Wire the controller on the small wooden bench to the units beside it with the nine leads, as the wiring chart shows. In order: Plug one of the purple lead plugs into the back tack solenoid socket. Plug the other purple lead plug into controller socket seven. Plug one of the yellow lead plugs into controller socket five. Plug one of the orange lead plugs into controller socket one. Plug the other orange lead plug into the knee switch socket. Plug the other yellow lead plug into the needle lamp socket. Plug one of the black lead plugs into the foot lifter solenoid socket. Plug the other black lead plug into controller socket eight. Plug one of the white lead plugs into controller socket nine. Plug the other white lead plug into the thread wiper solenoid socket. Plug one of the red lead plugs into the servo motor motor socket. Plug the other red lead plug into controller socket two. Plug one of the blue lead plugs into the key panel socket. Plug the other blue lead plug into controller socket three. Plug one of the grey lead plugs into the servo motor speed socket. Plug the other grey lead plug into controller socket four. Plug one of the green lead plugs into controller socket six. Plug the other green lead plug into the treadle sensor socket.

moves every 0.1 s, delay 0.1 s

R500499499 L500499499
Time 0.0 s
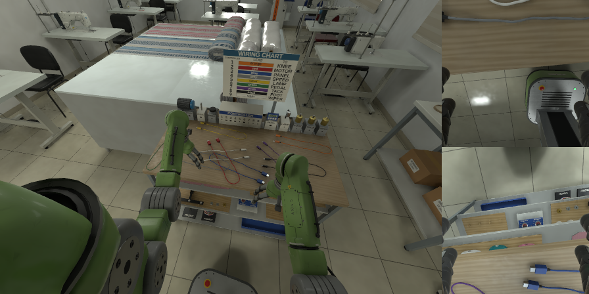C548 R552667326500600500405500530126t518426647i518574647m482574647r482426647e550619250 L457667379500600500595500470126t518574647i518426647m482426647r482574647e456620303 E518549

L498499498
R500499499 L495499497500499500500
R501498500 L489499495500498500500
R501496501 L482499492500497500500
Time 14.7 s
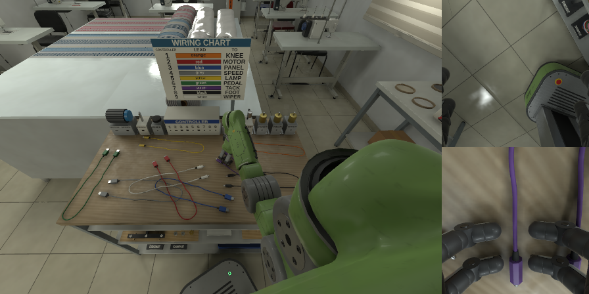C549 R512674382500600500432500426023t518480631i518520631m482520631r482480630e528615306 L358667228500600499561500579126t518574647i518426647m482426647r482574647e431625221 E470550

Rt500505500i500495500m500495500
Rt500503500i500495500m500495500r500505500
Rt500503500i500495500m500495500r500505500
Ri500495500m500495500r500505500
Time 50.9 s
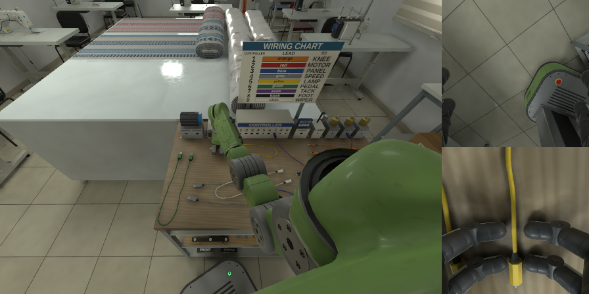C549 R497676396500600500486500401014t519485631i518515631m482515631r482484631e520611322 L358668228500600499561500579126t518574647i518426647m482426647r482574647e431627221 E470550

Ri500495500m500495500r500505500
Rt500503500i500495500m500500499r500499500
Rt500504500i500495500m500501500r500499500
Rt500504500i500495500
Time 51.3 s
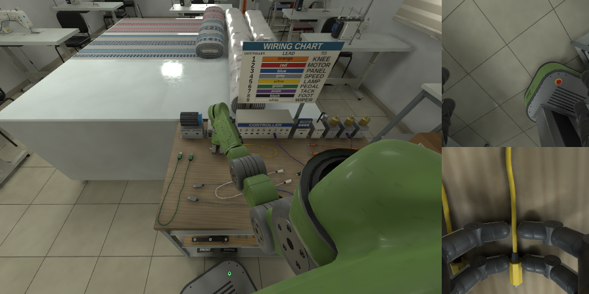C549 R497676396500600500486500401005t519489631i518509631m482513631r482486631e520611322 L358668228500600499561500579126t518574647i518426647m482426647r482574647e431627221 E470550

Rt500504500i500495500
Rt500504500i500495500
Rt500505500i500494500
Rt500500499i500498499m500499499r500501499
Rt500507494i500488492m500489494r500511494
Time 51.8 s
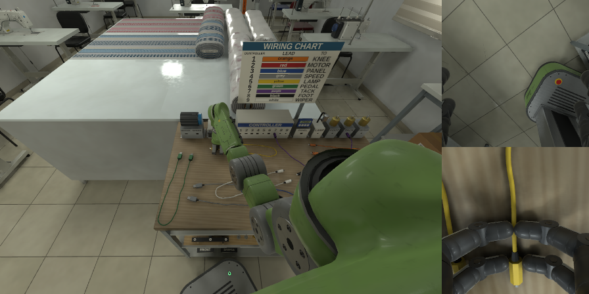C549 R497675396500600500486500401000t519492632i518507632m482514631r482486631e519610322 L358668228500600500561500579126t518574647i518426647m482426647r482574647e431627221 E470550

Rt500513489i500479484m500479487r500521487
Rt500518487i500474479m500475482r500526482
R501499499m500476483r500524483
R501497499i500476481m500477484
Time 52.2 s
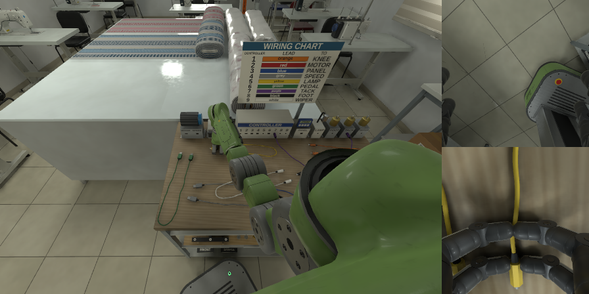C549 R497676396500600500486500401000t519492630i518505630m482511629r482488629e520611322 L358668228500600499561500579126t518574647i518426647m482426647r482574647e431627220 E470550

R500492498500501500500r500524484
R500485497500503500500
R502479495500506500500
R504474492500511500500
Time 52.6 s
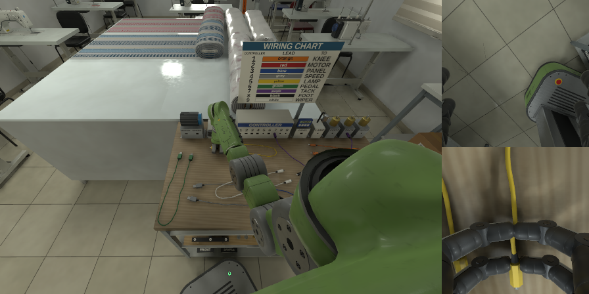C549 R497673395500600500483500401000t519493630i518505630m482511629r482488629e520610321 L358668228500600499561500579126t518574647i518426647m482426647r482574647e431627220 E470550

R510475490500516500500
R520479491500521500500
R532485493499525500500
R542493496499527500500
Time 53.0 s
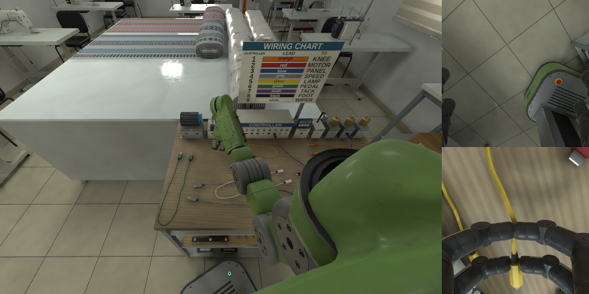C549 R501662392500600501461501408000t519494630i518504630m482511629r482488629e522609317 L358668228500600499561500579126t518574647i518426647m482426647r482574647e432627221 E470550

R548498498499529500500
R551500498499529500500
R551500499500529500500
R550500499500529500500
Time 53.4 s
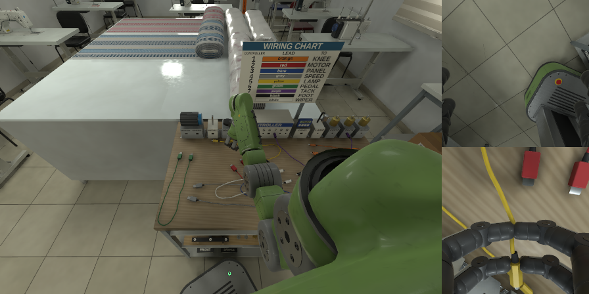C549 R521661391499600500427500432000t519494630i518504630m482511629r482488629e530611315 L358668228500600500561500579126t518574647i518426647m482426647r482574647e431627220 E470550

R550499500499529500500
R550500500499529499500
R547502503500527499500
R540505506500523500500
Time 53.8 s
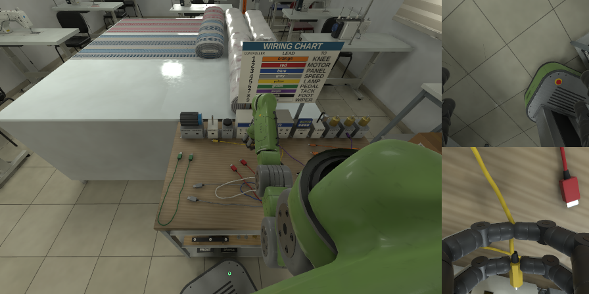C549 R543661391499600500404499471000t519494630i518504630m482511629r482488629e539613315 L358668228500600500561500579126t518574647i518426647m482426647r482574647e431627221 E470550

R530508510500517499500
R518511514500511499500
R509511515
R503509514501502500500
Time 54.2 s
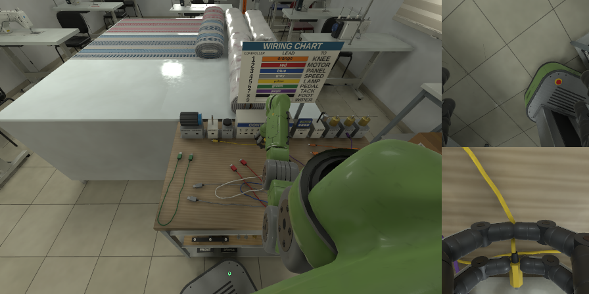C549 R556665396499600499400499498000t519494630i518504630m482511629r482488629e544613321 L357668228500600500561500579126t518574647i518426647m482426647r482574647e431627221 E470550

R500506511
R499503506
R499500502501499499500
hold
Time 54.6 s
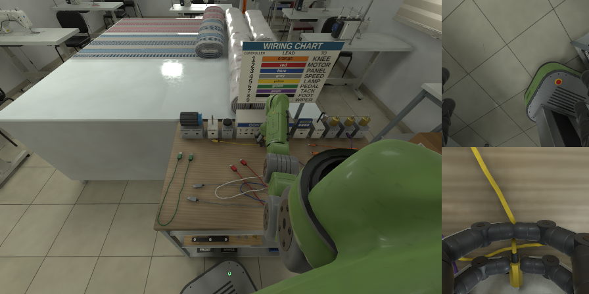C549 R557668400499600499400499500000t519494630i518504630m482511629r482488629e545612325 L358668228500600499561501579126t518574647i518426647m482426647r482574647e431627220 E470550

hold
hold
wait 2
R500498499
hold
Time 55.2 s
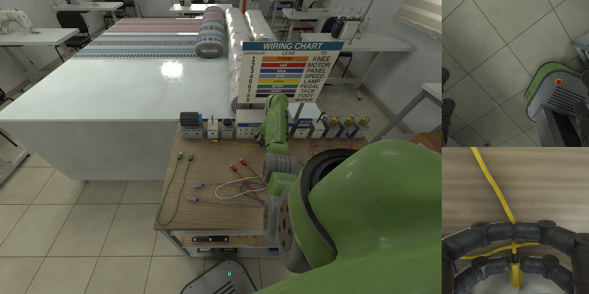C549 R557668401500600500400500499000t519494630i518504630m482511629r482488629e545612325 L358668228500600499561501579126t518574647i518426647m482426647r482574647e431627220 E470550

R500499499
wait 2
R500499501500501500500
R499499503499502500500
R499499504
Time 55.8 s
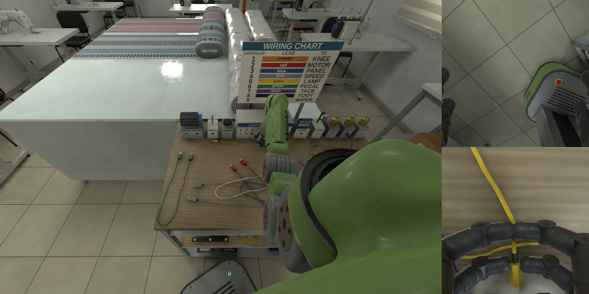C549 R557668401500600500400500500000t519494630i518504630m482511629r482488629e545612325 L358668228500600499561501579126t518574647i518426647m482426647r482574647e431627220 E470550

R500500505499501500500
R500499506
R500499506
R500499505
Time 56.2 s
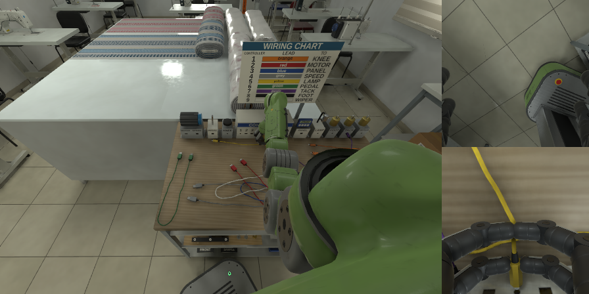C549 R556668404500600498400500502000t519494630i518504630m482511629r482488629e545609329 L358668228500600499561501579126t518574647i518426647m482426647r482574647e431627220 E470550

R500499505
R500499505
R500498507
R500499508
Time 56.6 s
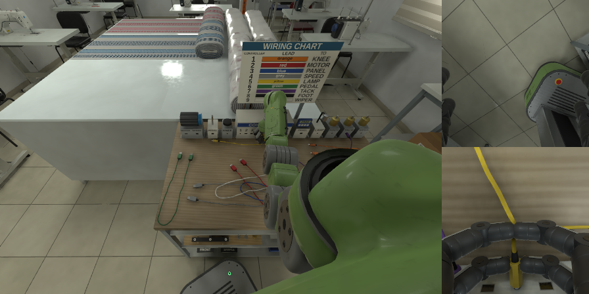C549 R556668406500600498400500502000t519494630i518504630m482511629r482488629e545608331 L358668228500600500561500579126t518574647i518426647m482426647r482574647e431627221 E470550

R500498509
R501498509
R501499507
hold
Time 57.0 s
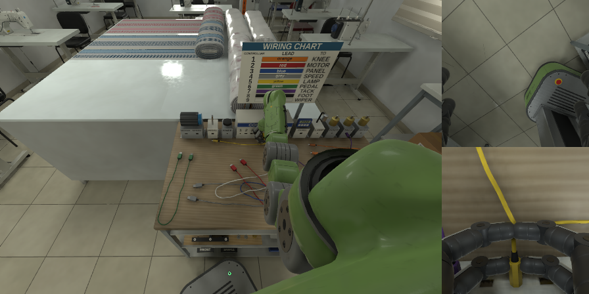C549 R556668408500600498400500502000t519494630i518504630m482510629r482488629e545607334 L357669229500600500561500579126t518574647i518426647m482426647r482574647e431627221 E470550

hold
R501499504
R501499501
R500499499
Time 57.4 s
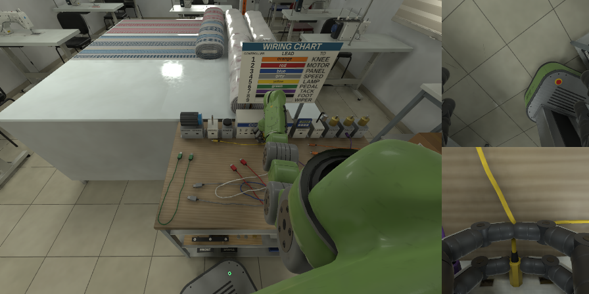C549 R556668408500600499400500502000t519494630i518504630m482510629r482488629e545607334 L357669229500600500561500579126t518574647i518426647m482426647r482574647e431627222 E470550

R500499497
hold
hold
hold
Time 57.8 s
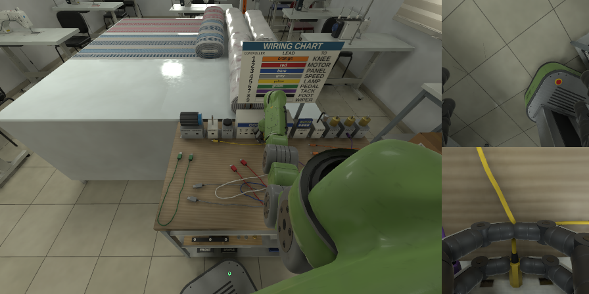C549 R556668407500600499400500502000t519494630i518504630m482510629r482488629e545608331 L357668228500600499561501579126t518574647i518426647m482426647r482574647e431627220 E470550

Rt500513490i500479484m500479487r500522486
Rt500503496i500492493m500490495r500511494
Rt500491500i500509499m500504500r500498499
Rt500487502i500515501m500509502r500492501
Rt500486502i500517502m500510502r500492501
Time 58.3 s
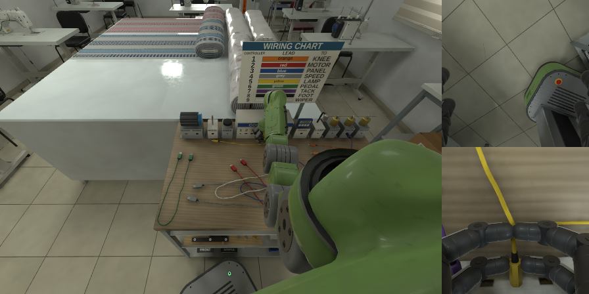C549 R556668407500600498400500502002t519490629i518507629m482512629r482487629e545608331 L358668228500600499561501579126t518574647i518426647m482426647r482574647e431627220 E470550

Rr500492501
Rt500498500i500504501m500503501r500497501
Rr500500501
R500498499i500499500m500499500r500501500
R500495499r500501500
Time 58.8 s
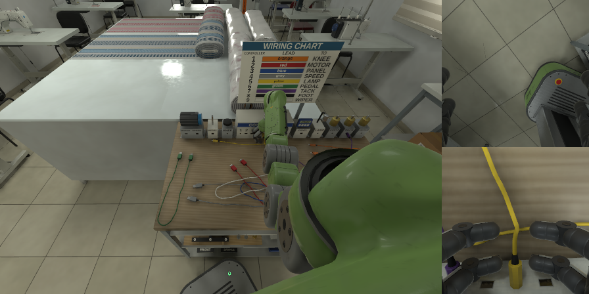C549 R556668407500600498400500502025t519479631i518520631m482521631r482479631e545608331 L358668228500600499561501579126t518574647i518426647m482426647r482574647e431627220 E470550

R500490498
R500485495
R495483491
R488482488
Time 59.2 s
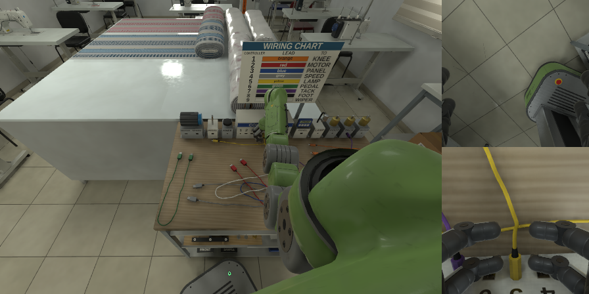C549 R556664406500600499400500501024t519480631i518520631m482520631r482480631e545607330 L358668228500600499561501579126t518574647i518426647m482426647r482574647e431627220 E470550

R477485488501500500500
R465490491
R456495495
R450498499499499500500
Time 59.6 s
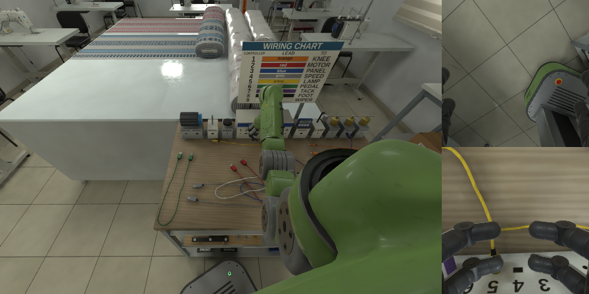C549 R546658402500600500400500502024t519480631i518520631m482520631r482480631e540609326 L358668228500600499561501579126t518574647i518426647m482426647r482574647e431627221 E470550

R447499500
R447499500500499501500
R448499500
R447499500
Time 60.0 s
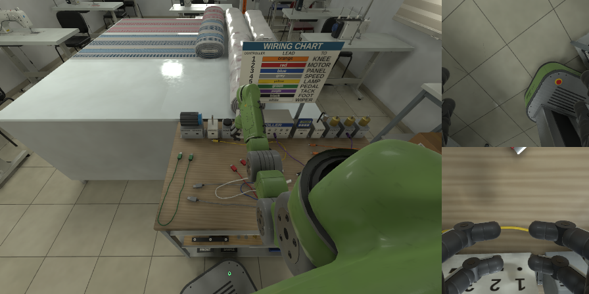C549 R524658401500600499400500500024t519480631i518520631m482520631r482480631e531609326 L358668228500600499561501579126t518574647i518426647m482426647r482574647e431627220 E470550

R449500500
R452502500501499501500
R459505500
R469508500
